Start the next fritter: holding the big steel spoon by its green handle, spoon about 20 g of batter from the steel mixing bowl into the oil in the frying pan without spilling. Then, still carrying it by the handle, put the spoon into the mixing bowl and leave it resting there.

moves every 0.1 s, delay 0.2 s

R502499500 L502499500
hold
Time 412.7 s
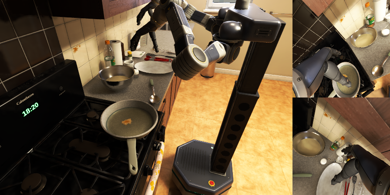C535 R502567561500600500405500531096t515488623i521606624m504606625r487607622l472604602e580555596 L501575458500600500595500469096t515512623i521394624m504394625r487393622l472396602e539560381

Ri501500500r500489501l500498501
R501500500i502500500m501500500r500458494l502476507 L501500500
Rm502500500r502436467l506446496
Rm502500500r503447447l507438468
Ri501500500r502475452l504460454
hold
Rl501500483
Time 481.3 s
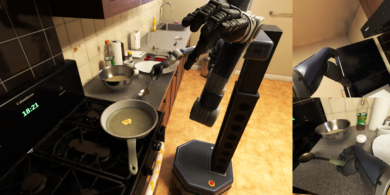C535 R517654531471570435409500541016t516532624i523563625m506562625r490543556l478542551e621627599 L524529328430547446518584551096t515512623i521394624m504394625r487393622l472396602e556603370

R500479502500501500500
R498471505500502500500
R493463511502504500500
R488458516504507499500e475474512
R484455519506509499500e469466513
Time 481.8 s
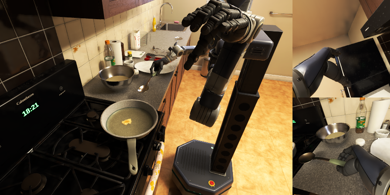C535 R517647531471571436409500542016t516532624i523563625m506562625r490543556l478542551e619627599 L524529328430547446518584551096t515512623i521394624m504394625r487393622l472396602e556603370

R481454520508510498500e463459511
R478455520510510496500e459455507
R475457519512510495500e457451501
R472463518513510494500e459450496
R470471517513511493500e461454490
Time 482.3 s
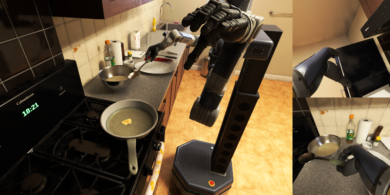C535 R508623541464578449416497555016t516532624i523563625m507562625r490543556l478542551e601608604 L524529328430547446517584551096t515512623i521394624m504394625r487393622l472396602e556603370

R469481516512511493500e462462484
R471491514511510493500
R476499510509507494500
R482504507506505496500
R491507504504503497500
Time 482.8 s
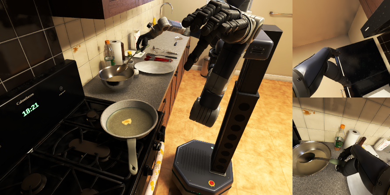C535 R491608551468592476428492569016t516532624i523563625m507562625r490543556l478542551e580585597 L524529327430547446517584551096t515512623i521394624m504394625r487393622l472396602e556603370

R498506502
R501503501501500500500t499511497i500494498m499493497
R502500501
hold
hold
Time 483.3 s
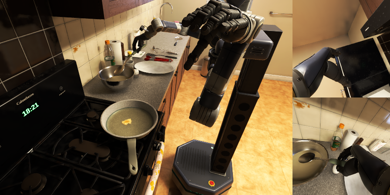C535 R484611554473595487432491573016t516531624i523563625m506562625r490543556l478542551e574583593 L524529327430547446518584551096t515512623i521394624m504394625r487393622l472396602e556603370

hold
R501504500500501499500
R499510500500501498500
R497517498501501497500e493504494
R495521496502501496500e490503491
R493521495502502496500e489504490
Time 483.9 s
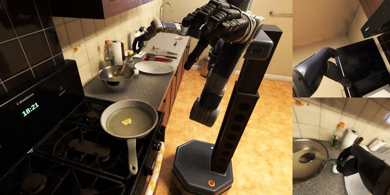C535 R484613554474596487433492573016t515531624i524562625m506562625r490543556l478542551e573584592 L524529327430547446518584551096t515512623i521394624m504394625r487393622l472396602e556603370

R493519495501501497500
R495518495501501498500
R497517497
R497513497
R497512497499500501500
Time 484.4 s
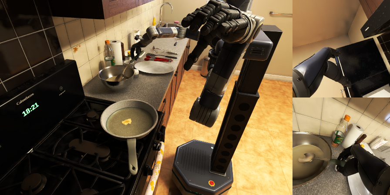C535 R480625551481598491434494575016t515531624i524562625m506562625r490543556l478542551e568587587 L523529327430547446518584551096t515512623i521394624m504394625r487393622l472396602e556603370

R498510497498500502500t501512497i499496499
R498508498498500502500
R498507498498500503500
R499505498497500504500e503505502
R500505499495500506500e507507506
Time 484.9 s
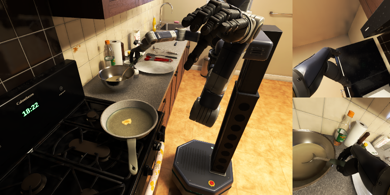C535 R478631549479597489434494575016t515531624i524562625m506562625r490543556l478542551e567591586 L524529327430547446518584551096t515512623i521394624m504394625r487393622l472396602e556603370

R501505500494500508500e509510508
R503505502492500510500
R504503503490500513500 L502498501
R505501504489500514500
R506498505489500513500
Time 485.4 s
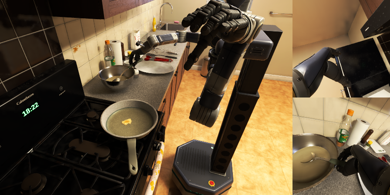C535 R476635548467592479435494575016t515532624i524563625m506562625r490543556l478542551e571597589 L523529327430547446518584551096t515512623i521394624m504394625r487393622l472396602e556603370

R507495505490500512500
R508493506491500510500e522514510
R510492507493500508500e520509509
R511491508495500506500
R511492508497500504500
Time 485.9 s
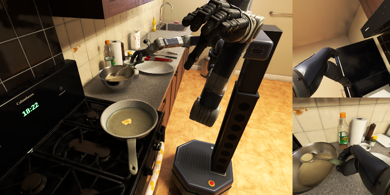C535 R478633550448576462436494577016t515532624i524563625m506562625r490543556l478542551e584608596 L524528327430547446518584551096t515512623i521394624m504394625r487393622l472396602e556603370

R510494508
R507497505499499501500
hold
hold
hold
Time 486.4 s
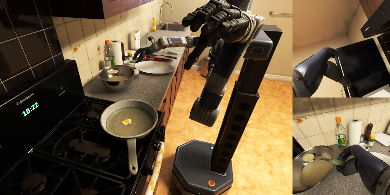C535 R483630553443571458436494577016t515532624i524563625m506562625r490543556l478542551e592610600 L524528328430547446518584551096t515512623i521394624m504394625r487393622l472396602e556603370

hold
hold
hold
hold
hold
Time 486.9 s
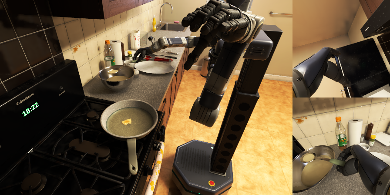C535 R483630553443571458436494577016t515532624i524563625m506562625r490543556l478542551e592610600 L523529327430547446518584551096t515512623i521394624m504394625r487393622l472396602e556603370

hold
hold
hold
hold
hold
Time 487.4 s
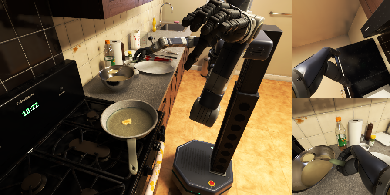C535 R483630553443571458436494577016t515532624i524563625m506562625r490543556l478542551e592610600 L524528327430547446518584551096t515512623i521394624m504394625r487393622l472396602e556603370

hold
R503497498502500502500
R504496496503499503500
R505495492502497503500
R506495487501496503500t499511496i499495498
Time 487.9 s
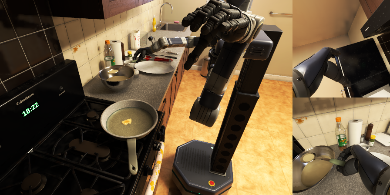C535 R483630553443571458436494577016t515532624i524563625m506562625r490543556l478542551e592610600 L524528328430547446518584551096t515512623i521394624m504394625r487393622l472396602e556603370

R507496483500495503500e500501499
R508497479499494502500e499500499
R509497475499493501500e496500498
R509499471499492500500e494501497
R509499469499492500500e491500495
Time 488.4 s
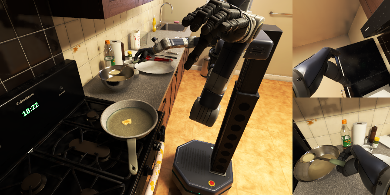C535 R486628545443569456431488571016t515531624i524562624m506562625r490543556l478542551e592611600 L524528327430547446518584551096t515512623i521394624m504394625r487393622l472396602e556603370

R509500465499491500500e489500494
R509500463499490500500e488500494
R509500461499490500500e486500492
R509501461499490500500e485501490
R509502461498490499500e485502489
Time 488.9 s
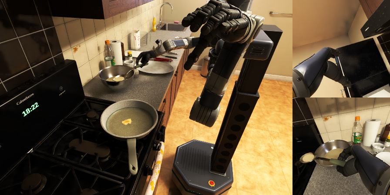C535 R490628528450569447421489560016t515531624i524562624m506562625r490543556l478542551e587611597 L524529327430547446518584551096t515512623i521394624m504394625r487393622l472396602e556603370

R508504461498490499500e484503488
R507506461499490500500e484504487
R507508463499491500500e485506486
R506509466499492500500e486506485
R506510469499493500500e487505486
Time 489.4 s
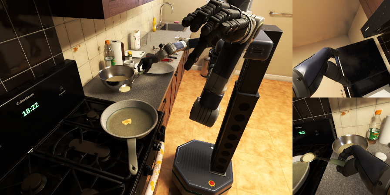C535 R495630503464568436410492543016t515531624i524562624m506562625r490543556l478542551e578613591 L524529327430547446518584551096t515512623i521394624m504394625r487393622l472396602e556603370

R505509472499493500500e489504487
R504508477499494500500e491504488
R504506481500496501500e491503489
R504501486503497503500e491500491
R504496490506498504500
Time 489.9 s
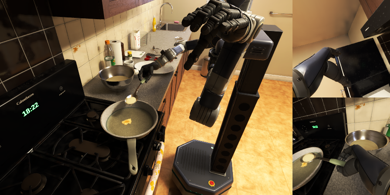C535 R498636486473567431405493530016t515531624i524562624m506562625r490543556l478542551e572615583 L524528327430547446518584551096t515512623i521394624m504394625r487393622l472396602e556603370

R503489493509498506500
R503484495512498508500
R502482496514499509500
R502482494514498509500
R502481493515497509500e484474489
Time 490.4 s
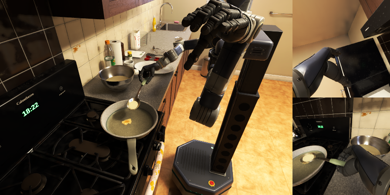C535 R499633480469574440405480524016t515531624i524562624m506562625r490543556l478542551e566611579 L524528327430547446518584551096t515512623i521394624m504394625r487393622l472396602e556603370

R502482493515497509500e485472489
R501483492515496509500
R501483492515495509500
R501483491515495508500
R500484490514494508500
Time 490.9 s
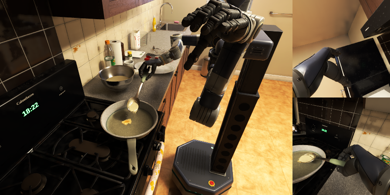C535 R499625477459581458409460512016t515531624i524562624m506562625r490543556l478542551e558598573 L523528327430547446518584551096t515512623i521394624m504394625r487393622l472396602e556603370

R500485490514494508500
R500486491513494507500e494479489
R500488492511494506500e496480491
R501491493509494505500
R501494495507496503500
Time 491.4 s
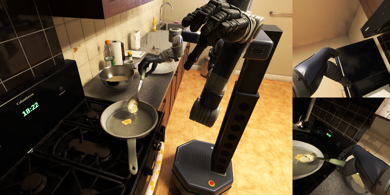C535 R498616472449583477417446488016t515531624i524562624m506562625r490543556l478542551e554586566 L524529327430547446518584551096t515512623i521394624m504394625r487393622l472396602e556603371

R501495497504498502500
R501497499
hold
hold
hold
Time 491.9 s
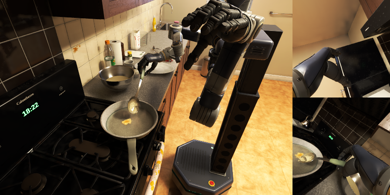C535 R497613470445582484422443475016t515531624i524562624m506562625r490543556l478542551e553581564 L524528327430547446518584551096t515512623i521394624m504394625r487393622l472396602e556603370

hold
hold
hold
hold
hold
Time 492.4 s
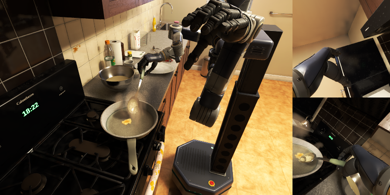C535 R497613470445582484422443475016t515531624i524562624m506562625r490543556l478542551e553581564 L524528327430547446518584551096t515512623i521394624m504394625r487393622l472396602e556603370

hold
hold
hold
hold
hold
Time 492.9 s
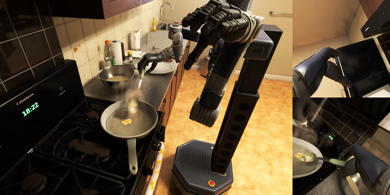C535 R497613470445582484422443475016t515531624i524562624m506562625r490543556l478542551e553581564 L524528327430547446518584551096t515512623i521394624m504394625r487393622l472396602e556603370

hold
Ri499496499m500493496
hold
hold
hold
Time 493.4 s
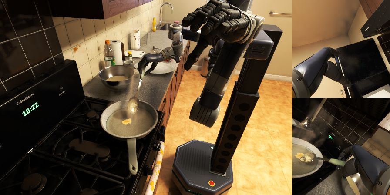C535 R497613470445582484422443475016t515531624i523562624m506561625r490543556l478542551e553581564 L524528327430547446518584551096t515512623i521394624m504394625r487393622l472396602e556603370

hold
hold
hold
hold
hold
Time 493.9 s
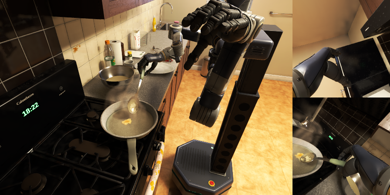C535 R497613470445582484422443475016t515531624i523562624m506561625r490543556l478542551e553581564 L524528327430547446518584551096t515512623i521394624m504394625r487393622l472396602e556603370

hold
hold
hold
hold
hold
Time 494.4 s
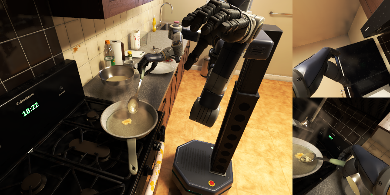C535 R497613470445582484422443475016t515531624i523562624m506561625r490543556l478542551e553581564 L524528327430547446518584551096t515512623i521394624m504394625r487393622l472396602e556603370

hold
hold
hold
hold
hold
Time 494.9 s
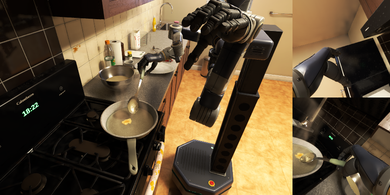C535 R497613470445582484422443475016t515531624i523562624m506561625r490543556l478542551e553581564 L524528327430547446518584551096t515512623i521394624m504394625r487393622l472396602e556603370

hold
hold
hold
hold
hold
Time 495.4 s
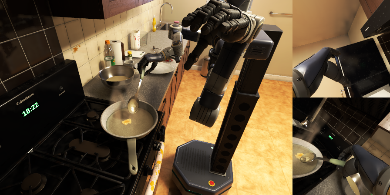C535 R497613470445582484422443475016t515531624i523562624m506561625r490543556l478542551e553581564 L524528327430547446518584551096t515512623i521394624m504394625r487393622l472396602e556603370

hold
hold
hold
R502501503498501499500
R502503505495504497500
